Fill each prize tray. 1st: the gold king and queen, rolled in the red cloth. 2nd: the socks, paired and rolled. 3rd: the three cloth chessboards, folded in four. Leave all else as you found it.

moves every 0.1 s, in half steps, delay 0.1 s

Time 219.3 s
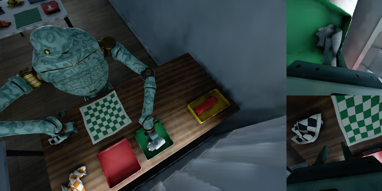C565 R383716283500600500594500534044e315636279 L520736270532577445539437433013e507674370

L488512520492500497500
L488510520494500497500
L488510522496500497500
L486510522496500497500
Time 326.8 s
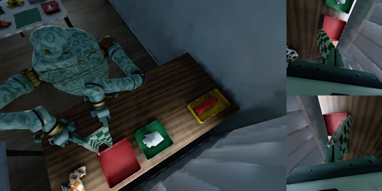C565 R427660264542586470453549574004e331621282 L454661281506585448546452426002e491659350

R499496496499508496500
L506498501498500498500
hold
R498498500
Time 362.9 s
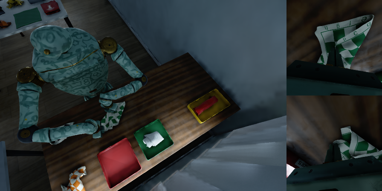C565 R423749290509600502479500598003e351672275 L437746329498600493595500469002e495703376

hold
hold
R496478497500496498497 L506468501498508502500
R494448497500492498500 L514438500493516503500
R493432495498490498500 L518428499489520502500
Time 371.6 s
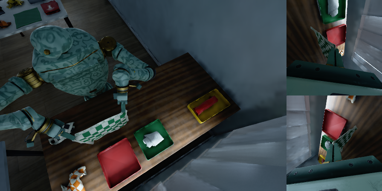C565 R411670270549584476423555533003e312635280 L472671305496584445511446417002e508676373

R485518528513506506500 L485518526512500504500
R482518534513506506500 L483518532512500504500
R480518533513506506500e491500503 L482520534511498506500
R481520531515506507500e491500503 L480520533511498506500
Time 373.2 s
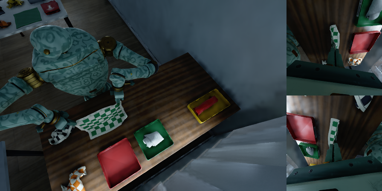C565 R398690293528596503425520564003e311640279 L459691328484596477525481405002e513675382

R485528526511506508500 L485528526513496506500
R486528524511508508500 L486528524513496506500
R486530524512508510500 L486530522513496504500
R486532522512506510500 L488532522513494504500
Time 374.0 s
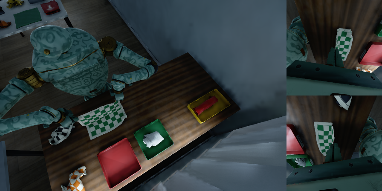C565 R392704303515597518432498573003e313647277 L453705338477597495534503406002e513682387

R486530522511506508500 L488532522513494504500
R486530522511506508500 L488532522513496504500
R488528522509506510500 L488528520512496504500
R494518513505504507500 L492518513508496501500
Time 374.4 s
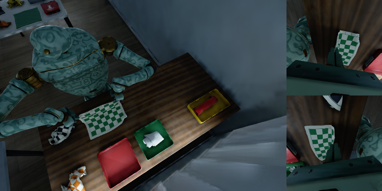C565 R389711308510597524435488575003e314651277 L450712343474596503537513408002e512686389

R497506506
L498498502500500500500
hold
hold
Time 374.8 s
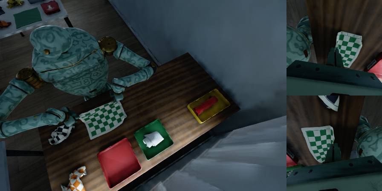C565 R389712308509596525436486576003e314651276 L449713344474596504538514408002e512686389

hold
hold
hold
hold
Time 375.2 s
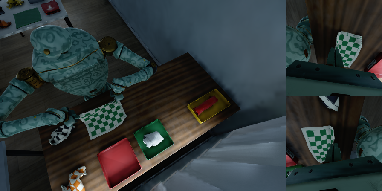C565 R389712308509596525436486576003e314651276 L449713344474596504538514408002e512686389

hold
hold
R504512490504502503500 L506514489504498501500
R510526479507504507500 L512526478510496502500
R513532474507504507500e521508493 L515532472512496504500
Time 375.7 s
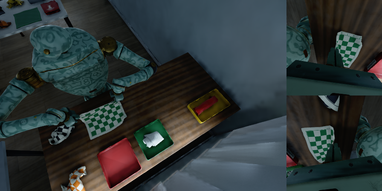C565 R390714307508596527437484576003e316652276 L450715342473596506538516409002e511687388

R513532474505504507500 L513530472510496504500
R512530476505504507500 L513530474508498501500
R513530474505504505500 L515530474506498501500e486522487
R513530472503502505500 L515530472506498501500
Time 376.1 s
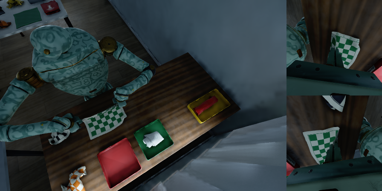C565 R392720302504595531440478577003e320654275 L453721337471595512540523411002e509690386

R513530474503502505500 L515530470506498501500
R513530474503502505500 L515528470504500501500
R513530474503502505500 L515530472504500501500
R515530472503504505500 L515530472504498501500
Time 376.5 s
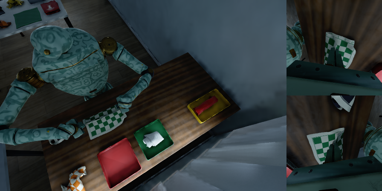C565 R396727295500594534442472577003e326658273 L457728329470594517540528413002e505694382

R515532474501504504500 L515530472504498501500
R513532474499502504500 L515530472
R513530474501502504500 L515530470502498498500
R515530474 L515530470504498499500
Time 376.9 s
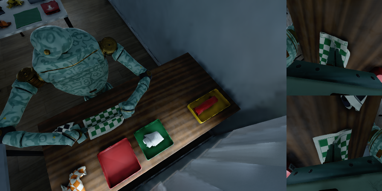C565 R399734289498593536445469577003e331662273 L460735323469593519541531414002e502697378

R513530472500502502500 L517530472e475516480
R513532472499502504500 L517532472502500498500
R515530474 L515532474
R514532476498500502500 L515532472501500496500
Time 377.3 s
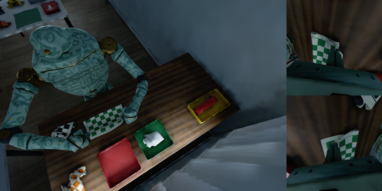C565 R402741283496593537447467578003e338665273 L464742317469593522541534415002e496700374

R512530476498500502500 L515530474
R507518485 L509518485
R503506496
hold
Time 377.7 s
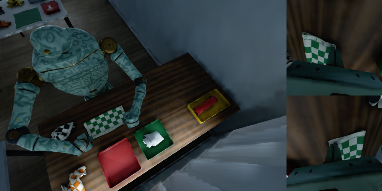C565 R404746279495593536447467578003e341667273 L466748312471593522541534415002e493701371

hold
hold
hold
R498502502 L498500502
R496506501 L496500501
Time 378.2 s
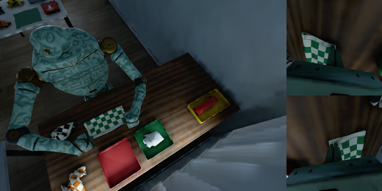C565 R404747279495593536447467578003e341668273 L466748312471593522542533415002e493701371

R496504499
L498500500
hold
hold
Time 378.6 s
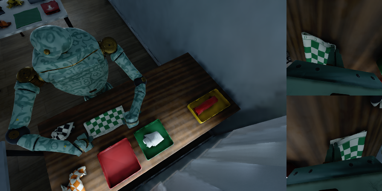C565 R404747279495593536447467578003e341668273 L465748312471593522542533415002e493702371

hold
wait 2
R500500502500498500518 L500500502500500500518
hold
R498500502500500500500 L500498500
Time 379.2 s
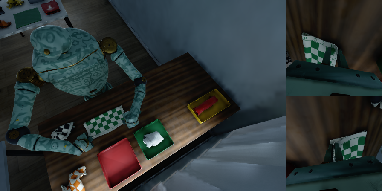C565 R404747279495593536446467578021e341668273 L465748312471593522542533415020e493702371

R498498500 L500498500
R500498500
hold
hold
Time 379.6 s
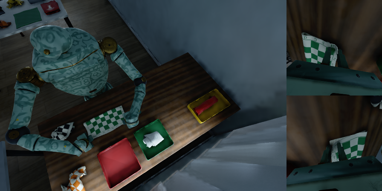C565 R404747279495593536447467578021e341668273 L466748312471593522542533415020e493702371

hold
R503498492498500500500 L505498493498500500500
R509498483496500497500 L509496485496500497500
R512498480496500497500 L512494480496500497500
R512498480496500497500 L512494478496500497500
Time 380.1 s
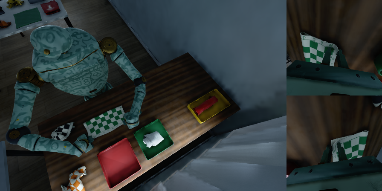C565 R405747277496594535446469578021e342668273 L467747310472594521542531415020e492701370

R514492480492500497500 L512488480494500497500
R511486482492500497500 L511484484493500495500
R506488489494500497500 L506488489
hold
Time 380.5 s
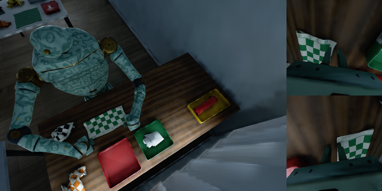C565 R408745272498595531446473580021e343666273 L469745306474595517543527414020e492699368

hold
hold
R500482500498490498514 L485474506497490493514
R500466500495480495500 L470452511496480485500e519486509
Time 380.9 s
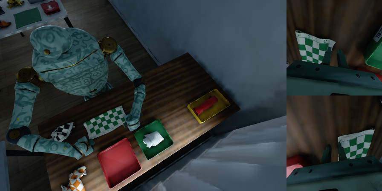C565 R408745272498595530445474579021e343666273 L469745306475595517544527414022e493699368

R498460500493474493500 L465448514495476483500
R498464500493474493500 L463454512497476483500
R500472498493476493500 L462468510498474486500
R500482498495474493500 L458480511498474489500
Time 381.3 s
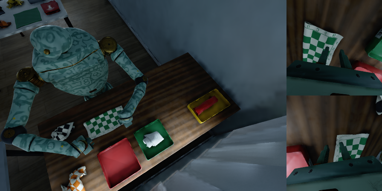C565 R407738272498597526432480570035e341661273 L463735308484598510559518421034e496695369

R500490500497474493500 L458488511497474493500
R500496502497474495500 L456490511499472494500
R498498502499474496500 L454492508499470494500
R498500502499474496500 L452492508499470496500
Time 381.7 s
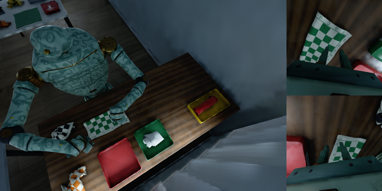C565 R408736272498597522418485556035e341659273 L453732310489599505575511435034e497692367

R498500502499474496500 L452492510497472495500
R499498504498472498500 L452494510497472495500e487496482
R497498506498472498500 L450494508499470496500e484496477
R497500506499474496500 L450494506499470496500e480490474
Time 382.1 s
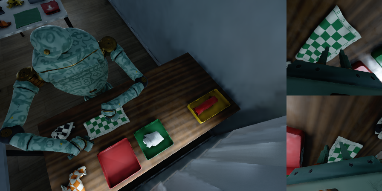C565 R407736272496598520407488536035e342658272 L442731312493600501589507455034e494690362

R497500504499474496500 L448494506497470495500e478488472
R497500506499474496500 L448496506497472495500
R497500508499474496500 L448498506499472496500
R495500505499474496500 L449496504499470494500
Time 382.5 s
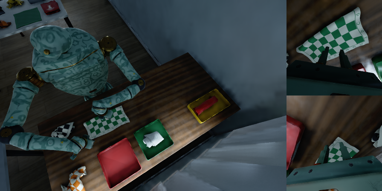C565 R407736273495598519402491519035e342658273 L432730313497600498596503473034e490688357

R495500507499474496500 L447496503497470493500
R496500510499474496500e502488500 L447498501497472495500
R496500510498474498500 L449500500496472497500
R497500508498474498500 L448502497496470499500e460494473
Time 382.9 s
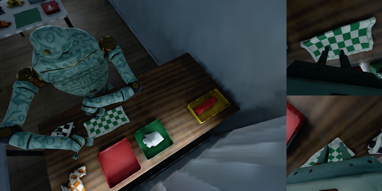C565 R406736275494598517400494497035e342655273 L419729313502600496600498497034e481682348

R494502509499472496500 L446506495496470499500e455500476
R494502509499472496500 L444508493496472501500
R494502511499474496500 L442514492496472501500
R496502512499474496500 L443518490494470501500
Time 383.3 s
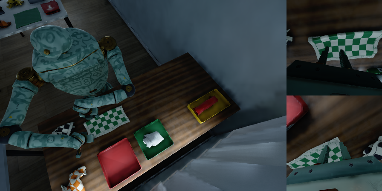C565 R405737276493599514403497477035e341655273 L408731312504600493598498519034e471682343

R494502511499474496500 L443520488494470501500
R494502511499474496500 L441522486496470501500
R496504513499474496500 L441524486496472501500e439516488
R496504513498476498500 L443522486494474501500e442516492
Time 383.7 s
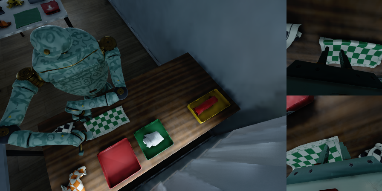C565 R404737279494599512409499458035e340654273 L395736309506599491591499541034e458684339

R497502508498484498500 L465514492496484501500e462510496
L488504498498494500500
hold
hold
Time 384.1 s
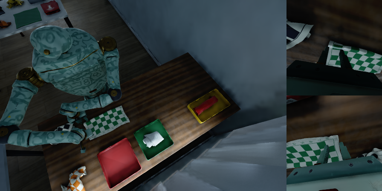C565 R403738280494599510414500449035e340654272 L389739307507599489586500550034e453685338

hold
hold
R496520499500500500504 L492520499500500500504
R494540499 L487542496
R494544501 L488548496
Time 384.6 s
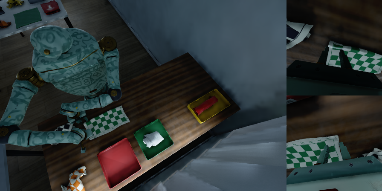C565 R403741280494599511414500450039e340657272 L388742307507599489586500550038e451688339

R498536502 L496540499
R500526502 L500528502
R500518502 L500518502
R500512500 L500518502
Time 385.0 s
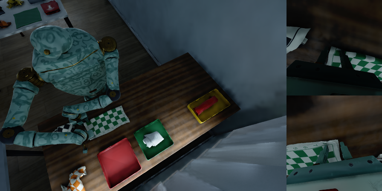C565 R402748280494599511414500450039e341661273 L387749306507599489587500550038e450691341

R502508500 L502514500500500502500
R500506500 L502506500
hold
hold
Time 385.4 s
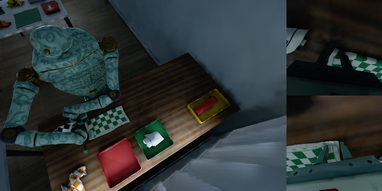C565 R402749280495599511414501450039e341661273 L387750307506599489587500550038e450692341

R500506500500500502493 L502506500500500500493
hold
R498506500500500502493 L500506500500500502493
hold
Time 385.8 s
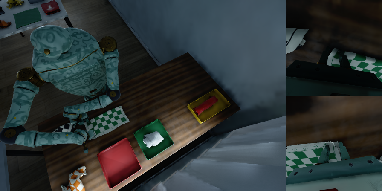C565 R402749280494599511414500449032e341661273 L387751307507599490587499550031e450692341

R498506500500500502493 L500506500500500502493
hold
R498506500500502502493 L498506500500500500493
hold
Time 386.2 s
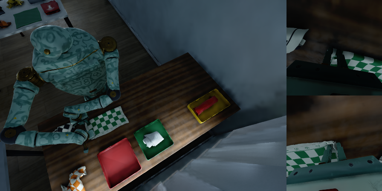C565 R403749280494599510414500449018e341661273 L387750307506599490587500550017e450692341

R496506499500500500496 L500506500500500500496
hold
R498506500500500502497 L500506498500500502497
R498506500500500502500
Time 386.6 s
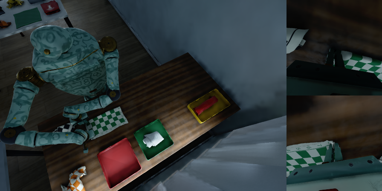C565 R402749280495599510413500450004e341661273 L387750307507599490587499550002e450692341

hold
hold
hold
R498506500500500500504 L500506500498500500504
hold
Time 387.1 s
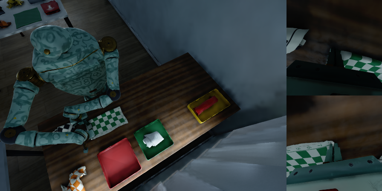C565 R402749280494599510413500450004e341661273 L387750307506599489587500550002e450692341

L500506500500500500500
hold
hold
hold
R500486500 L500488500500500500492
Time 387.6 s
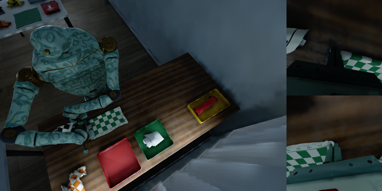C565 R402749280495599510413500450004e341661273 L387750307506599489587500550002e450692341

R500468498 L502468500
R504456499500500500492 L504456503
R506452503 L503452505
R506452503 L504452503e509476493
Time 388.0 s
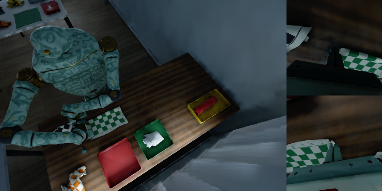C565 R403741280494599510413500450003e340656272 L388742307506599489587500550002e452687339

R506454501 L506454503
R508454501 L508454503
R510456504 L509456506
R511456506 L509456506
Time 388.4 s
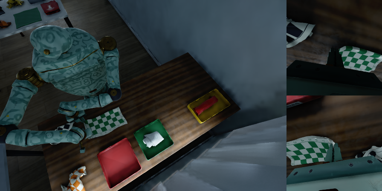C565 R405731280494599510413500450003e340651273 L389733307506599489587500550002e454681337

R513456506 L511456506
R515454509 L513454508
R517456509 L515456509
R521458510 L520460512e522474500
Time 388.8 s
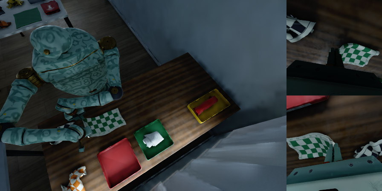C565 R408722282494599510413500450003e342646273 L392723309506599489587500550002e458673336

R528460513 L526462515e528478503
R534464516 L532464517
R534468518 L534468518
R522480512 L520480512
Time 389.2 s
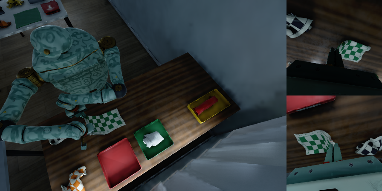C565 R414714285494599510413500450003e347642275 L399715312506599489587500550002e465667337

L507492505
hold
hold
hold
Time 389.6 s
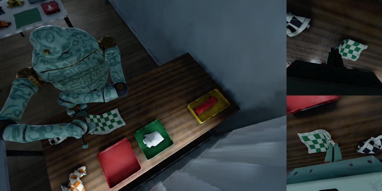C565 R415713285494599510413500450003e348641275 L400714312507599489587500550002e466666337

hold
hold
hold
R521502510 L518504511
R541506519 L539508523
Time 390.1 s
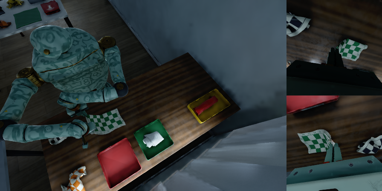C565 R417713286494599510413500450003e350642275 L401715313507599489587500550002e467666338

R551510525 L548510526e549514520
R549512524 L546512526
R543514521 L542516525502500500500
R541518519 L541520523
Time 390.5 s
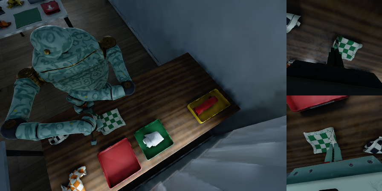C565 R426716291494599510413500450003e358643276 L410717318506599489587500550002e475668341

R541520519 L541522523
R541522519 L541522523e538524527
R537524518 L537522520e534526528
R536526516 L535524520e532526530
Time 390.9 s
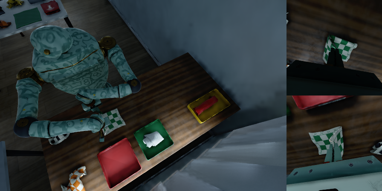C565 R435721295494599511413500450003e367647279 L419722322506599489587500550002e484672347

R534526514 L533528520
R532528516 L529530519
R530530513 L530530517
R530530513 L530530517
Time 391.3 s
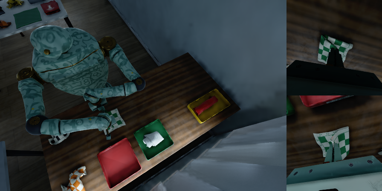C565 R443728298494599511413500450003e377653283 L427729326506599489587500550002e492679355

R530530513 L528532517
R528530513 L526532516
R526530513 L526532516e518534536
R526532513 L526532516e516534537
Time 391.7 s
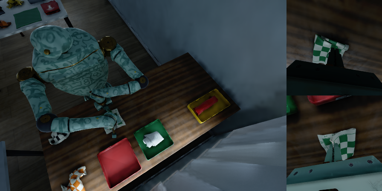C565 R449734302494599511413500450003e384658287 L433736329506599489587500550002e497685362

R524532512 L526534516
R525532510 L524534514
R523534510 L522534514
R521532508 L518532513
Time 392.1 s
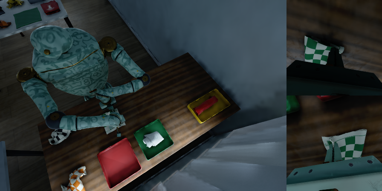C565 R454742304494599511413500450003e389664292 L439743332506599489587500550002e500691370

R513518504 L511520508
hold
L498500502
hold
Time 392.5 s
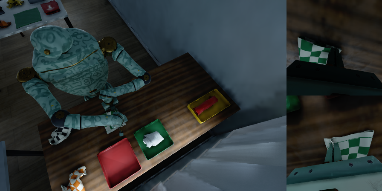C565 R456744305494599511413500450003e391666294 L441746333506599489587500550002e501693373

R500498498
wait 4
R499504496 L494506499
R497510495 L492512499
R497508495 L492508499
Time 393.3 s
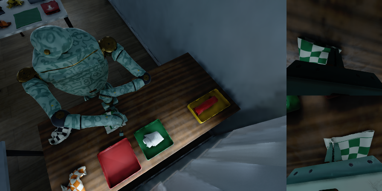C565 R456745305494599511413500450003e391667294 L440747333506599489587500550002e500694373

hold
hold
L498502502
R500500498500500500540 L500502502500500500540
